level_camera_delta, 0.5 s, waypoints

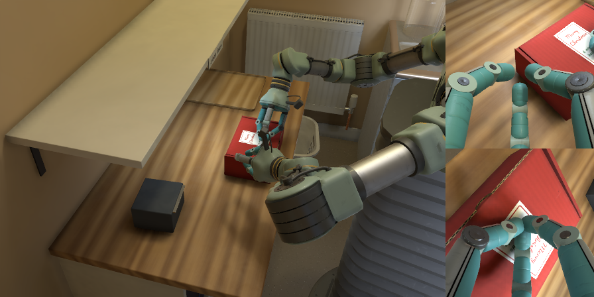R 136 794 1018, -27 74 -61, -94 -34 1, 0, tips 0 -3 146, 7 6 148, -6 7 147. L 68 754 872, -49 44 75, 61 -44 66, 14, tips 0 15 147, 13 -7 147, -13 -7 146. Base. Camera 886, 0 64 77, 100 -1 0

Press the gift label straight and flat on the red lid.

R513509498500500499500t500504497i490492494m507492495 L476501476499518499499i500500500m500500500 B500500500
